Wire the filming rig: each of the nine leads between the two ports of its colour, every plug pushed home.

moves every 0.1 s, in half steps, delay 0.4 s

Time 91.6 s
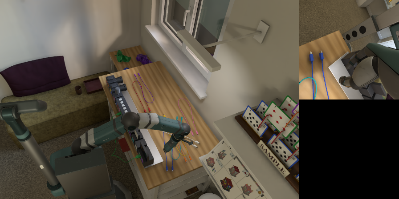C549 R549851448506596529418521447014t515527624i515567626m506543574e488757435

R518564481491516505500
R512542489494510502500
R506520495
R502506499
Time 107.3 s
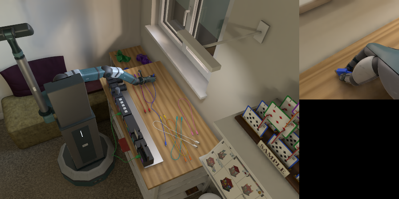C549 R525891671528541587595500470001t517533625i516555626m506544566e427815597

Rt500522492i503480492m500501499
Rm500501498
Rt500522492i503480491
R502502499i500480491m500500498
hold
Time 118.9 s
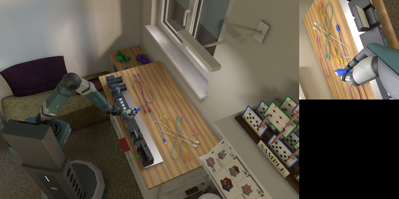C549 R490839522578505563522592466000t515534625i516554626m506545563e402734486

R456414574500482500500
R451418575500482500500
R446428572500482500500
R429452562500482500500
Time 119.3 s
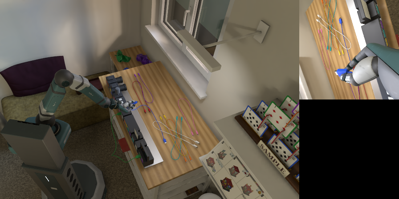C549 R485829530574505568524591467000t515534625i516554626m506545563e393728486

R412478554500480500500
R396500546500480500500
R391520540501480502500
R396544533504484505500
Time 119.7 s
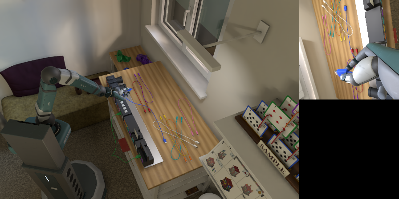C549 R473810547563505577528591471000t515534625i516554626m506545563e378721483

R408564525505488509500
R420586518508494515500
R430600511510500518500
R439606509510500518500
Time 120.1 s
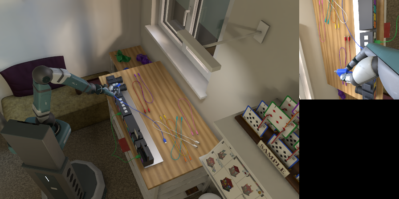C549 R454810555553505585531592475000t515534625i516554626m506545563e368718481

R444608509506500516500
R458604510505500512500
R471602509502500509500
R486602512501498504500
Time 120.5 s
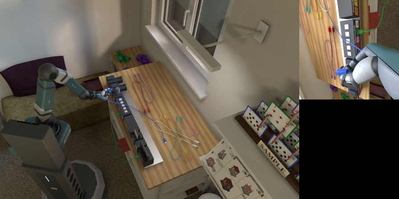C549 R436827559549505587524595482000t515534625i516554626m506545563e373721489

R496600514
R503594513
R509586513
R516572515
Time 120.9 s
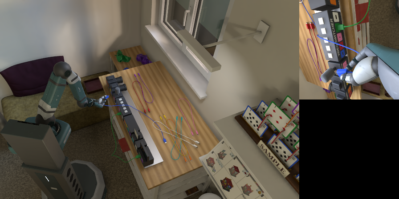C549 R427853561549506587514598486000t515534625i516554626m506545563e384733508

R523556514498502501500
R522538510
R517522507500502500500
hold
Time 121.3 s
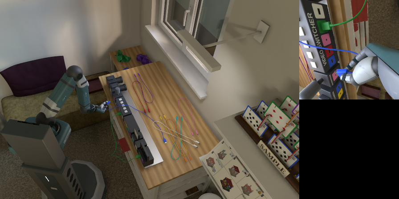C549 R428873564548505588514598486000t515534625i516554626m506545563e395752522

hold
hold
hold
Rt505521492i504479491
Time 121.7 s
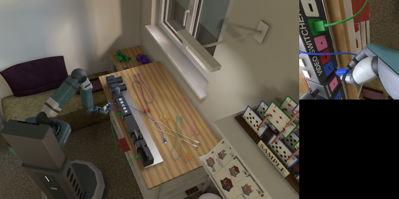C549 R432880566549505587514598486000t515534625i516554626m506545563e399761526

Rt506521492
hold
hold
Rt501520493
Rt499520493
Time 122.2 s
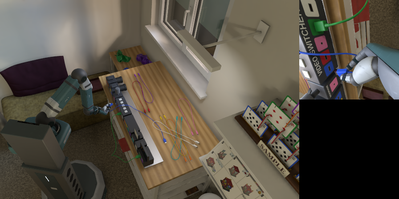C549 R433880566549506587514598486000t516534625i516554626m506545563e399761526

hold
hold
hold
Rt502520493
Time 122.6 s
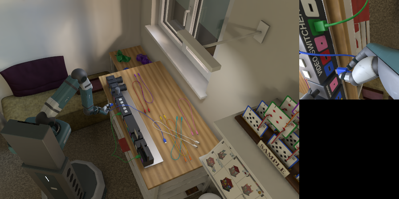C549 R433880566549506587514598486000t520535625i516555626m506545563e399761526

hold
hold
hold
hold
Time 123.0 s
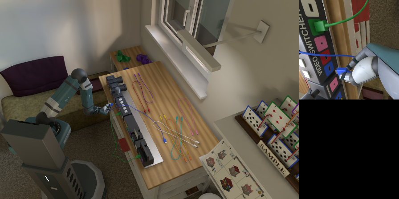C549 R433880566549506587514598486000t519535625i516555626m506545563e399761526

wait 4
R508500503500502503500
R517500507500506506500
R522500510499506508500
R523500511499506508500
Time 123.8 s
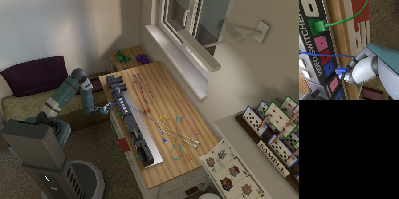C549 R433880566549506587514598486000t519535625i516554626m506545563e399761526

R518500508498504504500
R511500504500502503500
R505500503503504503500
R505500506504506505500
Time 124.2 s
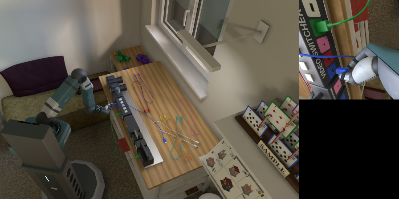C549 R436880568552508585509598485000t519535625i516554626m506545563e399760525

R508500506501504504500
R510500505498502504500
R511498506495502504500
R512498508494500505500
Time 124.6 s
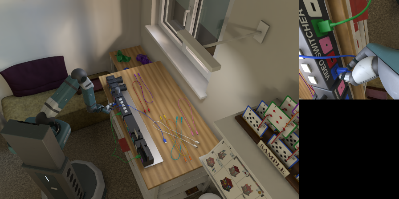C549 R438880569555509583506599486000t519535625i516554626m506545563e400760525

R512498508
R509498508498500501500
hold
hold
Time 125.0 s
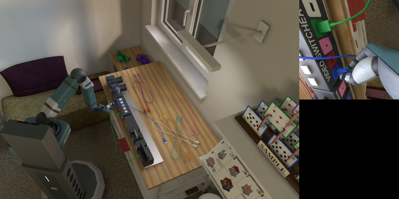C549 R439880569555512582502599483000t517535625i516555626m506545563e399758524

R514496509492502507500t499509498i502491497m500499511
R516496510486502512500t501526490i505474488m500499508
R515496511491500508500t504540479i509460475m500500504
Rt507545473i510455468m500500497
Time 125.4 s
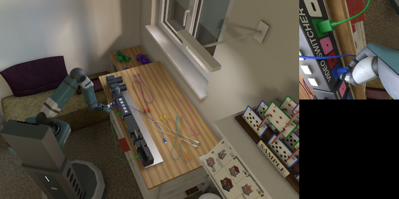C549 R439880569555514582501598482000t517535625i516555626m506545563e399757524

R508498506497500503500
R510500505495500504500m500500497
R512500505495500504500t507542475i511454468m500500497
R514500507495500504500m500500497
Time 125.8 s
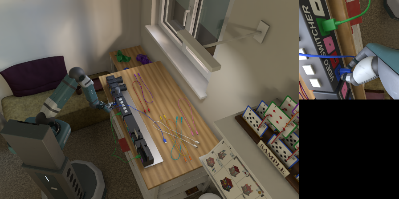C549 R441880570555522581496597476000t514536624i516555626m507544570e398754522

hold
R511502506500500500500m500501498
R504504505506500495500
R497506500512498489500
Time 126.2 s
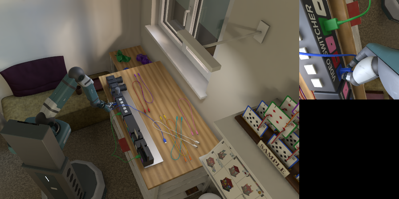C549 R441880570555526580493596473000t514538624i516556626m507544566e398754521

R496504498
hold
hold
Rt506533483i508462478m500500499
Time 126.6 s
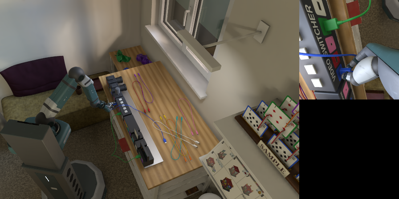C549 R441880570555523580495597476000t514538624i516556626m507545564e398754522

Rt502512496i503486495
Rt500499500i500501500m500500501
R499500498502500499500t500497500i499503500m500500501
Rt499496499i498505499
R500500500500500500500t499489499i498512498m500500502
Rt500489500i499510499m500497505
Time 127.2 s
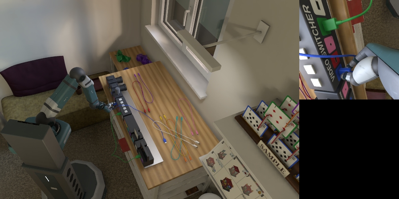C549 R441880570555520581498598478000t515536624i517557627m507545563e398755522

Rt500494501i500506500m500498505
R500500500t500500501m500498505
R496500495i500499500m500500502
R492500488t500502500m500500502
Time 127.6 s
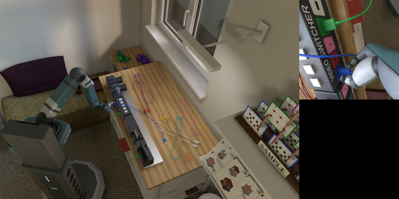C549 R441880570555519581498598478010t515529624i515564625m507545565e398756523

R486500478i500499500m500500502
R479500470498500501500
R474498462492500507500m500500502
R470494457487500509500m500501502
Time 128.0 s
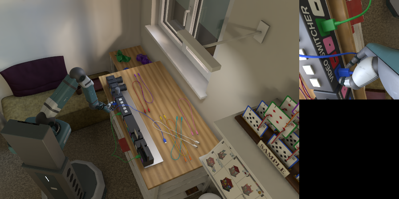C549 R440880569555519581498598478014t515526625i515568625m507542570e398755522

R472482456477496513500
R476472460468488515500
R485460468462480515500m499501501
R496450471462472512500
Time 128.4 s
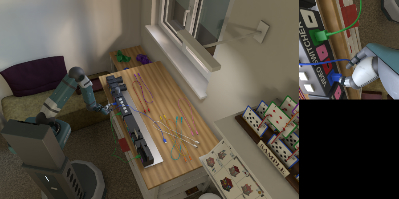C549 R435880562555524580495597475013t515527624i515567626m507542572e398753521

R509438471470464500500
R519430470479458489500
R528426468486454478500
R533426468489452470500
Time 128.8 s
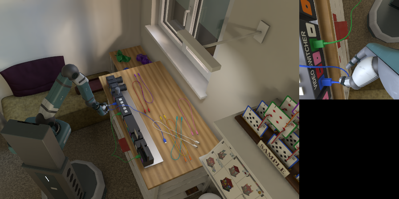C549 R430874554543548577490587452013t515527624i515567626m506543574e393741513

R539426468489452467500
R543430467485454468500
R559440464481456466500
R576452462478456466500
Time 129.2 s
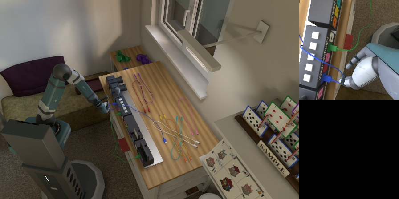C549 R434859547524556580517578440014t515527624i515567626m506543574e386730500

R593462461474458467500
R603470457471460467500
R605476456469460468500
R605478456468460470500
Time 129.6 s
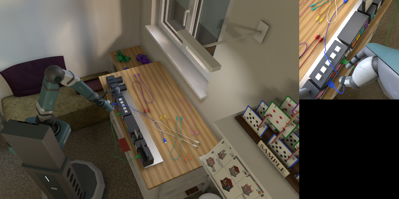C549 R444846540510561579555562444014t515527624i515567626m506543574e381723488

R608486459466462471500
R613496462465462472500
R620506464463462474500
R621514465463462474500
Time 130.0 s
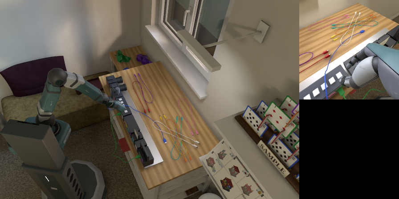C549 R462840532504574568580538453014t515527624i515567626m506543574e386724483

R621516465463462474500
R618516465462464475500
R611516469462466475500
R601516472465468478500
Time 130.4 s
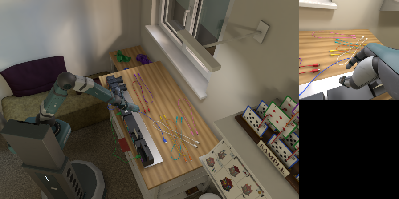C549 R490840523504589545597507476014t515527624i515567626m506543574e397730483

R578514479471476483500
R552510486481484487500
R524504494491492492500
hold
